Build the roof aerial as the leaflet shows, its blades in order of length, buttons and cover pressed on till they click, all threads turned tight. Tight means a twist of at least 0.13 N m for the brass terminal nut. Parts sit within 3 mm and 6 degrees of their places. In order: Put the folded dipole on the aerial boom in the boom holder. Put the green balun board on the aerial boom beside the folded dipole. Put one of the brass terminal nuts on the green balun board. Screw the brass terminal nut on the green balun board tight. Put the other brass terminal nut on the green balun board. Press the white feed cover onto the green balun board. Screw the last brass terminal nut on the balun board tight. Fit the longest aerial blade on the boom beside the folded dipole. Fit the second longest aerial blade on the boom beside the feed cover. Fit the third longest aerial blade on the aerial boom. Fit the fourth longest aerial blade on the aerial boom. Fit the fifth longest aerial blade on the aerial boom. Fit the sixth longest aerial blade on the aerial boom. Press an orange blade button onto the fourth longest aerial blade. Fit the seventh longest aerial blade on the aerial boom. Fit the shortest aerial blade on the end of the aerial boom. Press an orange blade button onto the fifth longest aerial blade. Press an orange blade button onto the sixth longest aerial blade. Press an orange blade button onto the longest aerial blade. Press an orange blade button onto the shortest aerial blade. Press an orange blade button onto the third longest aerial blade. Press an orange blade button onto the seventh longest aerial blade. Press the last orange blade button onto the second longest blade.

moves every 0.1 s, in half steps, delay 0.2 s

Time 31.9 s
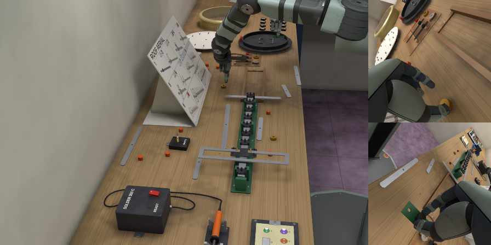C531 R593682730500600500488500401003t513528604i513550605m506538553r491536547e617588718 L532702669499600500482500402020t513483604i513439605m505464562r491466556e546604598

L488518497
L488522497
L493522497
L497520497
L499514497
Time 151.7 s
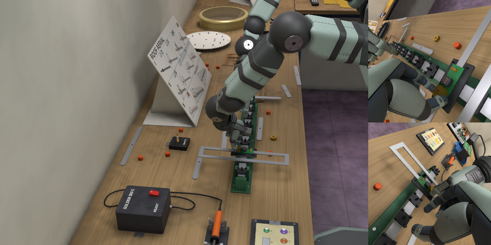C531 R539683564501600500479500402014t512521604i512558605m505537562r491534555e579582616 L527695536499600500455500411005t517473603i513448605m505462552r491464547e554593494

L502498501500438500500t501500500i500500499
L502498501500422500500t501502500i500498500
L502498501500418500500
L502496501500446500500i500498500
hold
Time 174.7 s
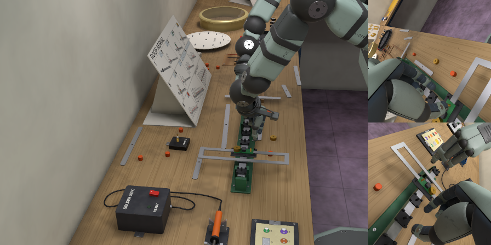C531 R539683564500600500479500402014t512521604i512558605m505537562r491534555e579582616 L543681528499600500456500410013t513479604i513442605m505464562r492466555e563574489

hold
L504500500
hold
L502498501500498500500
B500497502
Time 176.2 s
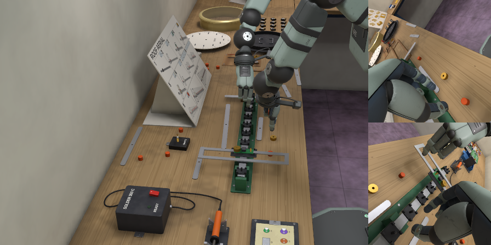C531 R543683583500600500492500400014t512521604i512558605m505537562r491534555e575582641 L556683547499600500471500404013t513479604i513442605m505464562r492466555e577574512

B500450528
B500459523
B500470517
B500481511
hold
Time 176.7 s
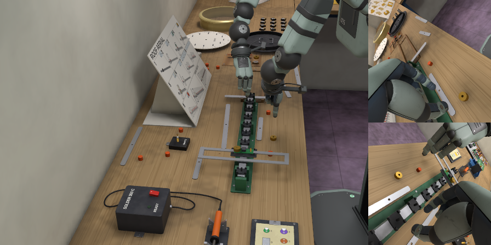C531 R543683599501600500503500400014t512521604i512558605m505537562r491534555e569582660 L560683565499600500481499402013t513479604i513442605m505464562r492466555e585574532

hold
hold
hold
hold
hold
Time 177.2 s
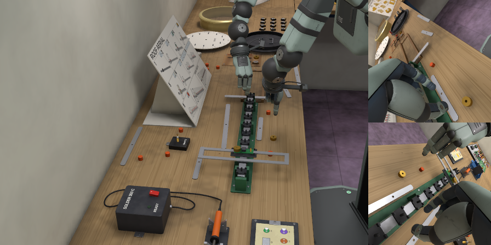C531 R543683602500600500506500400014t512521604i512558605m505537562r491534555e568582663 L561683568499600500484500401013t513479604i513442605m505464562r492466555e587574536

hold
hold
hold
Ri500500501
Rt500496501i501506502m500499505
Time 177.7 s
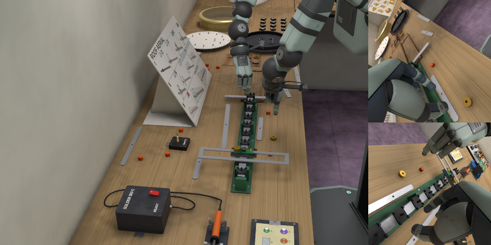C531 R543683602500600500506500400014t512521604i512558605m505537562r491534555e568582663 L561683568499600500483500401013t513479604i513442605m505464562r492466555e587574536

Rt500486502i501515502m499503520
Rt500476500i503523500m498522536
Rt501473498i506524498m499548536
Ri505517497m501549522
Ri505508498m502530506
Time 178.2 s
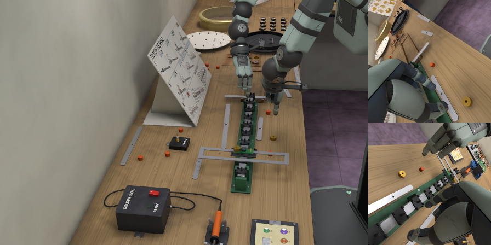C531 R543683602500600500506500400035t512509606i513572607m504540583r491534555e568582663 L561683568499600500484500401013t513479604i513442605m505464562r492466555e587574536

Rm501513500
hold
Rm500503500
hold
R501500509500504500500t499507501i500497500m500497500 L501506503t500503500i500497500
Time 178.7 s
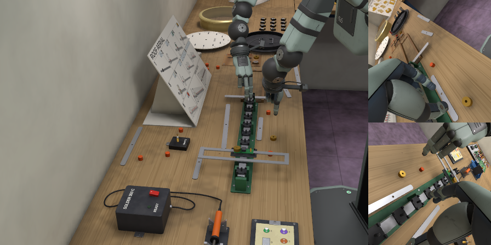C531 R543683602500600500506500400081t513490603i520587605m505589605r491534555e568582663 L561683568499600500484500401013t513479604i513442605m505464562r492466555e587574536

R501500526500510500500t499510501i500494500m500493500 L502520505t500504500i500496500
R499500547500518500500t500512501i500491500m500490500 L502536507
R498502564500526500500t500511500i500492499m500489500 L503552508500502500500
R496504580499534502500t500504500i500492499m500489500 L503558510
R496504597499540502500t500504500i500497500m500495500 L503554510
R495504610500546500500i500497500m500496500 L502546507
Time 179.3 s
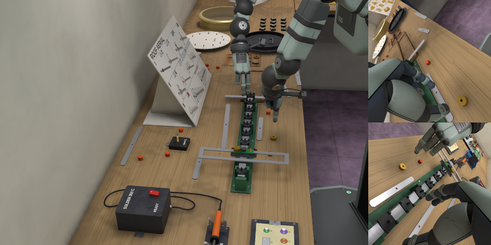C531 R543684611501600500493500400063t513503605i520577606m505579605r491534555e568580670 L561691569500600500483500401019t513482604i513439605m505464562r492466555e583580536

R496506619500550500500t500506500m501500500 L502534505
R495506623500552500500t500500499i500499500m500499500 L503520503499502502500
R494506624500552500500t500501500i500499500m500498500
R494508624500552500500t500499500 L502500501500500500500
R492508624500554500500m500499500
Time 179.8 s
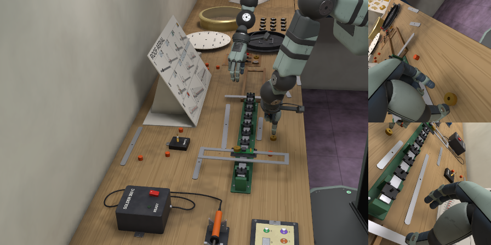C531 R541685641500600500451500413052t513508605i520572605m505573605r491534555e574577691 L561702570499600500482500402019t513483604i513439605m505464562r492466555e578590537

R488506622502554501500e538508567
R480506621502552501500
R470506619500552500500
R462506614500552500500
R453506613502552501500
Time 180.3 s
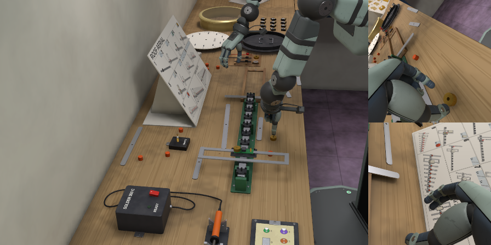C531 R537688675500600500415500448052t513507605i520572605m505572605r491534555e585578710 L561702571500600500482500402019t513483604i513439605m505464562r492466555e578590537

R448504611502554501500
R447504608500554500500
R446506610500552500500
R447506608502552501500
R445506607502554501500
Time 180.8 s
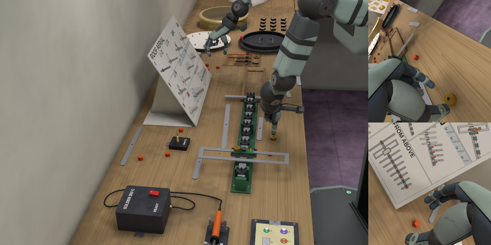C531 R524690706500600499400500495052t513507605i520572605m505572605r491534555e587582715 L561702571500600500482500402019t513483604i513439605m505464562r492466555e578590537

R450506601500550500500
R456510590499544502500
R464516574501538503500
R473524558502532501500
R483526538502524501500
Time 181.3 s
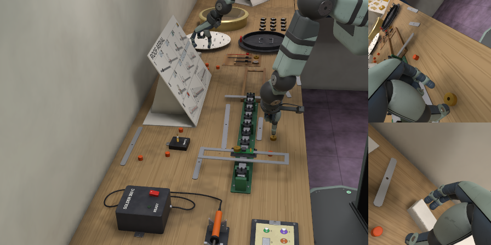C531 R510693734500600499409501541052t513507605i520572605m505572605r491534555e581592715 L561702571500600500482499402019t513483604i513439605m505464562r492466555e578590537

R492524520
R499518508502504501500
R502508501
hold
hold
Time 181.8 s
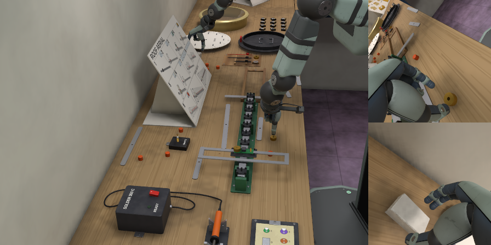C531 R505700744500600500418500557052t513507605i520572605m505572605r491534555e576603713 L561702571500600500482499402019t513483604i513439605m505464562r492466555e578590537

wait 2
R503496497
R501494496 L501500496
R501494496
hold
L501498498
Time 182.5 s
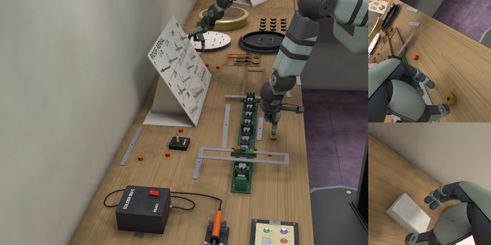C531 R505700744500600500418500557052t513507605i520572605m505572605r491534555e576603712 L561702570500600500482499402019t513483604i513439605m505464562r492466555e578590537

hold
L503504499
L503514499
L502524501
L502528501
L503524499
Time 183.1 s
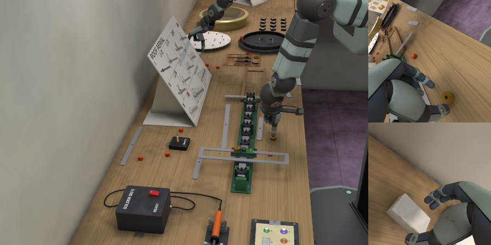C531 R505700744500600500418500557052t513507605i520572605m505572605r491534555e576603712 L561704570499600500482499402019t513483604i513439605m505464562r492466555e577591537

L503518499
L501510498
hold
hold
hold
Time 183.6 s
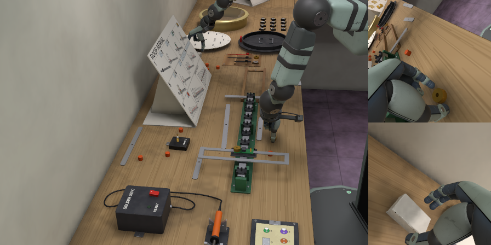C531 R505700744500600500418500557052t513507605i520572605m505572605r491534555e576603712 L561709571500600500482500402019t513483604i513439605m505464562r492466555e576597537

Lt500496500i500503500
Lt500494500i500505500
Li500505500
Lt500495500i500505500
Lt500496500i500505500
Lt500496500i500505500
Lt499496500i500505500
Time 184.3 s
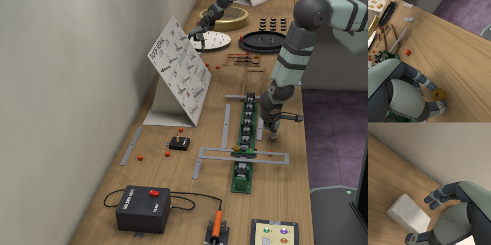C531 R505700744500600500418500557052t513507605i520572605m505572605r491534555e576603712 L561710570500600500482499402010t513476605i513444605m505464562r492466555e576597537

Lt500497499i500504499
Lt500492497i501508497m500500498r500500498
Lt501492497m500500497
Lt501490497i501509497r500500497
Lm500500497
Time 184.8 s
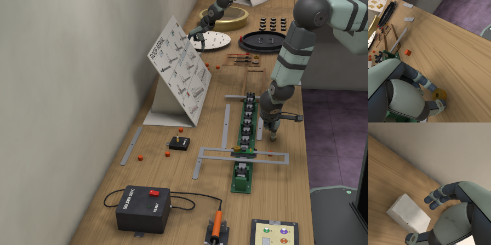C531 R505700744500600500418500557052t513507605i520572605m505572605r491534555e576603712 L561709570500600500482499402007t513475604i513447605m505464561r492466554e576597537

Lr500500498
Lm500500497r500500498
hold
R500500500 Lm500500497r500500498
R495508502499496502500
R492516503499494502500 Lm500500498r500500498
R491524505498494499500
R492526503
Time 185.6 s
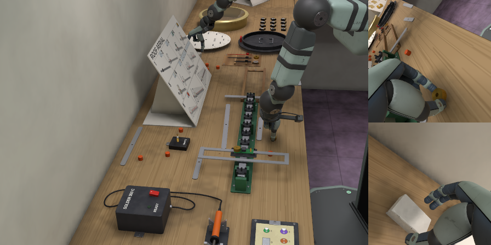C531 R504700744500600500417500556052t513507605i520572605m505572605r491534555e575604712 L561710570500600500482500402007t513474604i513447605m505463555r492466549e576597537

R498524499500498500500 Lm500499499r499499499
R501518498
R503512499
R503508497
Lr500499499
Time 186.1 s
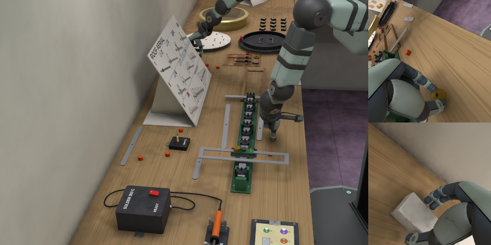C531 R503707745500600499415501553052t513507605i520572605m505572605r491534555e574612711 L561710571500600500482499402007t513474604i513447605m505463553r491465548e576597537

hold
hold
R503496499t500503500i500497500m500497500
Rt500505500i500495500m500495500
Ri500495500m500495500
Rt500505500i500495500m500495500
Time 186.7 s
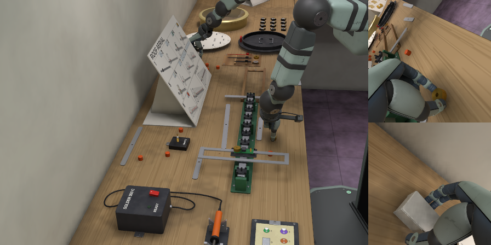C531 R503709745500600499415501553052t513507605i520572605m505572605r491534555e574613711 L561710570500600500482499402007t513474604i513447605m505463553r491464547e576597537

Rt500504500i500495500m500495500
Rt500504500i500495500m500495500
Rt500504500i500495500m500495500
Rt500499500i500495500m500494500
Rt500508499i500497500m500496499r500500499
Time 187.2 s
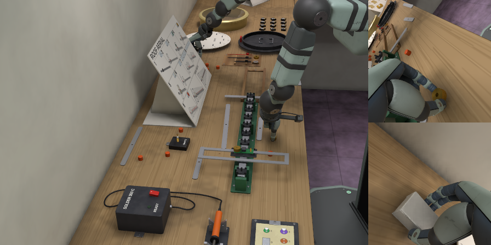C531 R503709745500600499415501553038t513514605i520564605m505564606r491534555e574613711 L561710570500600500482499402007t513474604i513447605m505463553r491464547e576597537

Rt501519496i499493498m500493497r500500497
Rt502529492i499490497m500490496
Rt502526493m500489496
Rt502526492i499487497m499487495r500500498
Rr500500498
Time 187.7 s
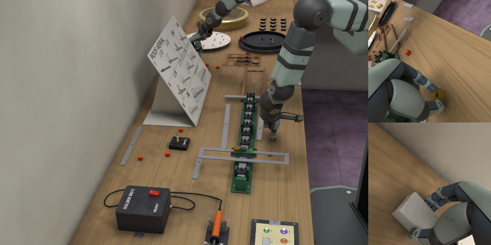C531 R503709745500600499415501553033t513516604i520561605m505561605r491534553e574613711 L561710570500600500482499402007t513474604i513447605m505463553r491464547e576597537

Rr500500498
hold
Rm500487496r500500498
R503492499 L503496499
R503484499 L503486499
R503472499r500501498 L503474499
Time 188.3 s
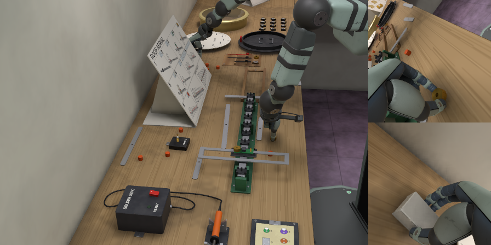C531 R503709745500600499415501553032t513516604i520561605m505561605r492534550e574613711 L561710570500600500482499402007t513474604i513447605m505463553r491464547e576597537

R503456497 L503458499
R503440497 L503442499
R503428499 L503426499
R503424499r500501499 L497414507502496501500
R501432496e517458507 L488406525500490500500
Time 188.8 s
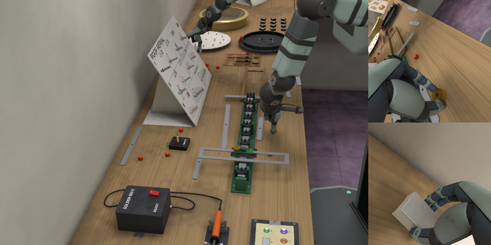C531 R502702745500600499415500553032t513516604i520561605m505561605r491535548e575605712 L561702571499600499482499402007t513474604i513447605m505463553r491464547e578589537

R503444499e511470504 L476418549500484500500
R502458501 L463446578500480500500
R501476498 L455474592500478500500
R501490498 L455492588500480500500
L463504573502484501500
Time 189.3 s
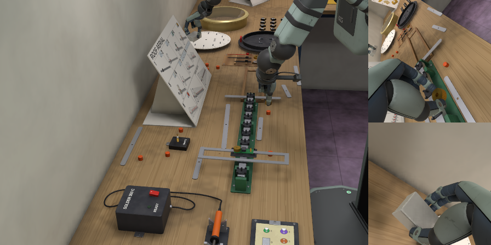C531 R503684745500600499415500553032t513516604i520561605m505561605r491536547e579594714 L556680581499600500493500400007t513474604i513447605m505463553r491464547e585573542

R503496497502500501500 L472508560502486501500
L481512544502490501500
L490516526500494500500
L496516511
Lt502491498
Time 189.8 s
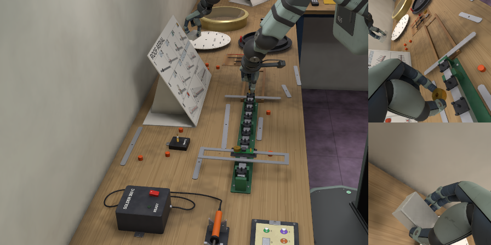C531 R502683745500600500415500553032t513516604i520561605m505561605r491536547e579593713 L546680600500600500507500400007t513474604i513447605m505463553r491464547e580577552

hold
L503498497501500503500
hold
hold
B500502499
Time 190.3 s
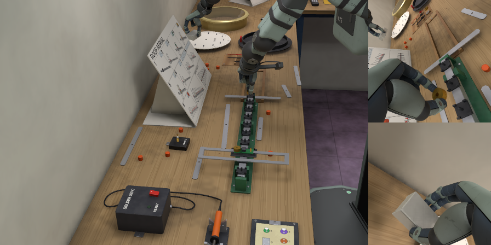C531 R502683745500600500415500553032t513516604i520561605m505561605r491536547e579593713 L545683603500600500509500400007t514474604i513447605m505463553r491464547e579579553

B500508497
Rt503526493i498486497 B501518493
B501528488
B502537485
B502545482
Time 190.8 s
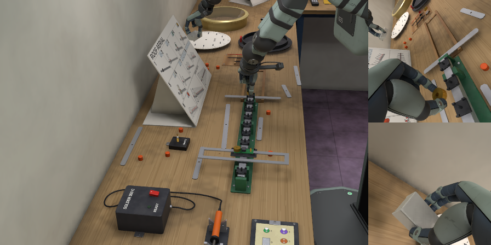C531 R504684744500600499416500554032t513516604i520561605m505561605r491536547e580593711 L545683601499600500508500400007t514474604i513447605m505463553r491464547e578579550

B503552478
B503557476
B503563474
B503565473
B504568472
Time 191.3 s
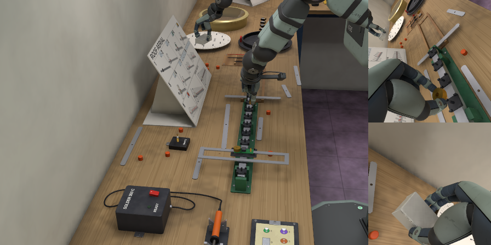C531 R514683729500600500420500560032t513516605i520561605m505561605r491536547e588592690 L545683583499600500501500400007t514474604i513447605m505463553r491464547e574579530

Lt499491498 B504568472
B504566472
B504563473
B504560475
R502498501 B503555477
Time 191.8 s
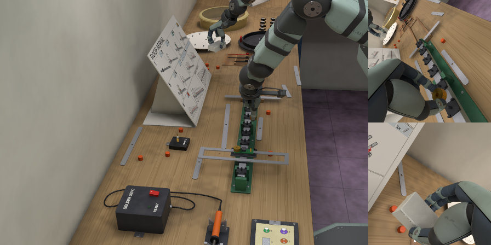C531 R527683706500600500427500568032t513516605i520561605m505561605r491536547e596593661 L542683558499600500490500400007t513474605i513447605m505463553r491464547e565579503

B502549479
B502542483
B501533487
Lt501490497 B501523490
B501513494
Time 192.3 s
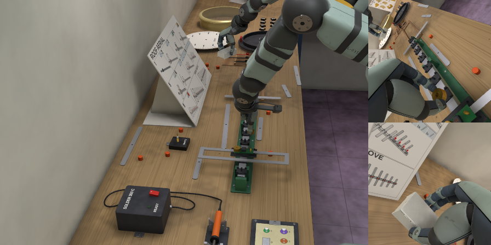C531 R535682688500600500433500574032t513516605i520561605m505561605r491536547e601593637 L538683539499600500482500402007t512474605i513447605m505463553r491464547e557579482

hold
hold
hold
hold
hold
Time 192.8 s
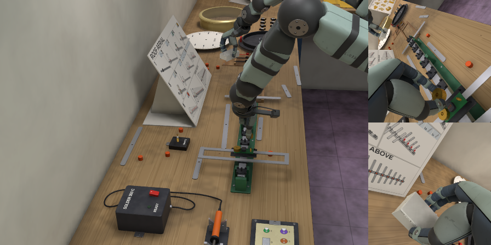C531 R537683684500600500434500575032t513516605i520561605m505561605r491536547e601593631 L536683535499600501480500402007t512474604i513447605m505463553r491464547e554579478

hold
hold
hold
hold
Rt501526492
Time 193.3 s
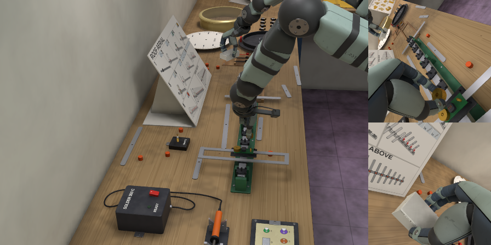C531 R537683684500600500434500575032t513516605i520561605m505561605r491536547e601593631 L536683535499600500480500402007t512474604i513447605m505463553r491464547e554579478

L501504496
L504518495500498500500
L505530493500496500500
L507532494t502491498i501509498
L504524495500498500500
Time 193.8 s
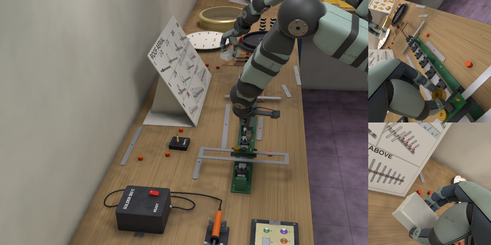C531 R537683684500600500434500575032t513516604i520561605m505561605r491536547e601593631 L536684535499600500480500402007t512474604i513447605m505463553r491464547e554580478

L504514495
hold
hold
hold
L503500499
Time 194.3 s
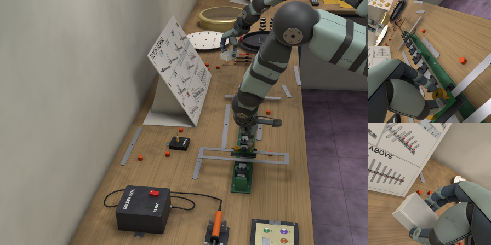C531 R537683684500600500434500575032t512516604i520561605m505561605r491536547e601593631 L537690534499600500482500402007t514474605i513447606m505463553r491464547e552584479

L503502499
L501504498
L501506498
L503506499
L503506499
L501508496
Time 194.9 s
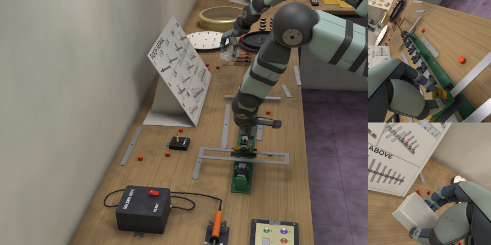C531 R537683684500600500434500575032t512516604i520561605m505561605r491536547e601593631 L537691534499600500482500402007t514474605i513447606m505463553r491464547e551585479

L501508496
L501508498
L501508498
L503506499
Lt499491497
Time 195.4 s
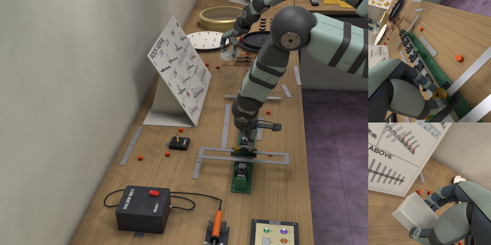C531 R537683684500600500434500575032t512516604i520561605m505561605r491536547e601593631 L537694534499600500482500402007t514474605i513447606m505463553r491464547e551587479

hold
hold
L501502498501538498500
L501502498501578498500
L501502498502592501500
L501500498502588501500
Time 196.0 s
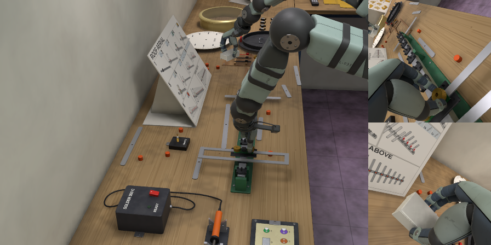C531 R537683684500600500434500575032t512516604i520561605m505561605r491536547e601593631 L537694534500600500472500404007t513474604i513447606m505463553r491464547e550588481

L501500496500556500500
hold
L501502496500504500500
hold
hold
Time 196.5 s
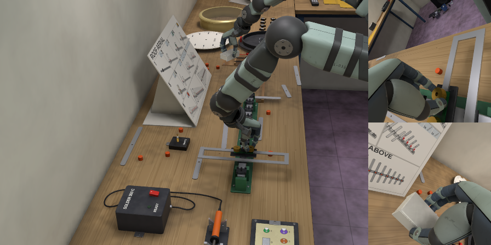C531 R537683684500600500434500575032t512516604i520561605m505561605r491536547e601593631 L537694534500600501423500436007t514474604i513447606m505463553r491464547e550595488

Lt499494499i501507498
Lt499498499i500503499
L503500497t500501500i500499500
hold
Lt500501500i500499500
Rt503526493 Lt500501500i500499500
Lt500503500i500497500
Lt500503500i500498500
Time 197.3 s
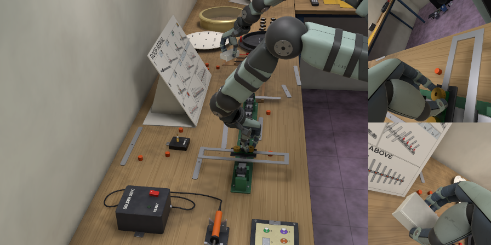C531 R537683684500600500434500575032t512516604i520561605m505561605r491536547e601593631 L537694534500600501423500436009t514475604i512445606m505463553r491464547e550595489

L501498498
Lt499501500m500501504r500501504
Lm500500505
L503496497m500500505r500500505
L503494497499500502500r500501505
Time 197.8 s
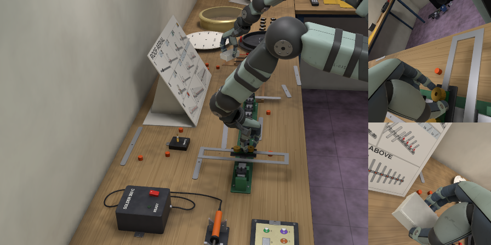C531 R537683684500600500434500575033t513516605i520561605m505561605r491536547e601593631 L537694534500600501423500436013t514478604i512442606m505463555r491465549e550595489

L503488499496500505500m500500502
L504484501493496508500m500500502r500501503
L502486501495476507500
L503490499499460504500m500500502
L501494496500470500500
